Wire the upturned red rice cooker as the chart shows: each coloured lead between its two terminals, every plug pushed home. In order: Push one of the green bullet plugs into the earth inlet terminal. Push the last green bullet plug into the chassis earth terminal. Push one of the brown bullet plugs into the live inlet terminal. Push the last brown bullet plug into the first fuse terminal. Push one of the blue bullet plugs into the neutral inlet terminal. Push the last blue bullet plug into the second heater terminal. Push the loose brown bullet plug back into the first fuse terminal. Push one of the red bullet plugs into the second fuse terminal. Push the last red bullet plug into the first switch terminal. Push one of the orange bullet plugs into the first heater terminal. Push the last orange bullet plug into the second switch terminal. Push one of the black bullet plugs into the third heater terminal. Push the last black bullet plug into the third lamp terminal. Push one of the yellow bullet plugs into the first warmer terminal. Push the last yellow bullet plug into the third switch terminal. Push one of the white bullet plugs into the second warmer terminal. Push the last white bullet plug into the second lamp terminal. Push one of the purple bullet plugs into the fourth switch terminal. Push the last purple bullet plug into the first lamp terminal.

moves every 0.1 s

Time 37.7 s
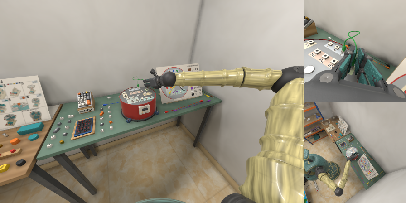C534 R485575427437538568574501568010e632537342 E482534

R504503497
R505504496
R504503495
R502503497
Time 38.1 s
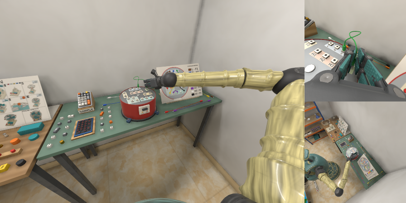C534 R486575426437537568574501568010e633538342 E482534

R499503499
R498504500
R498503501499499499500
R498503501
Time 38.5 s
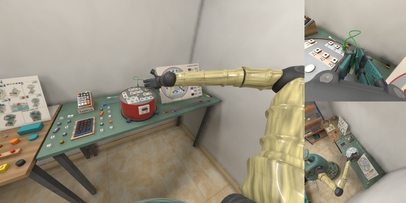C534 R485575426437539567573501568010e632537342 E482534

R500502500
R500503499
hold
R499504500
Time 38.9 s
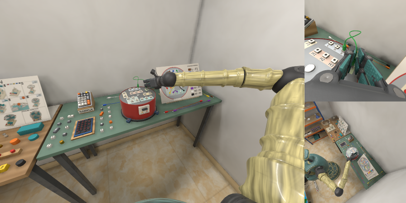C534 R485575426437538568573500568010e632537342 E482534

R499504500
hold
R499505500
R499505500500500500500
R499506500
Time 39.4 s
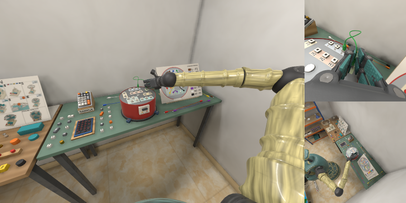C534 R485575426437538568573500568010e632538342 E482534

hold
R499506501
R499506501500500500500
hold
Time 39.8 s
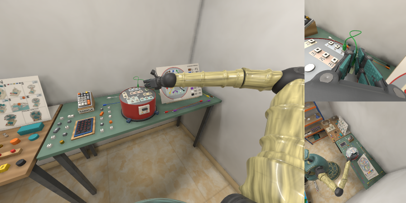C534 R485575426437537568573500568010e632538342 E482534

R499506501
R499506501499500500500
hold
R499505501
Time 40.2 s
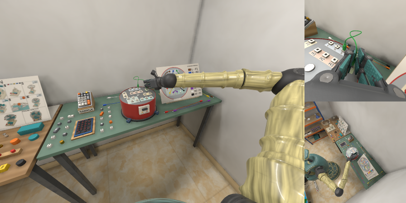C534 R485576426436536568573500568010e633539342 E482534

hold
R499504501
R499503501
hold
hold
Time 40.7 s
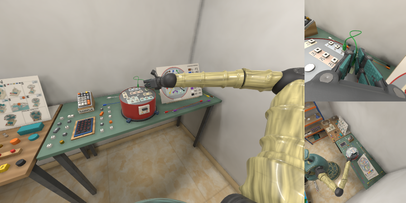C534 R486576426436537568573501568010e633539342 E482534

R499503501500500500500
hold
hold
R499500500500500500500
hold
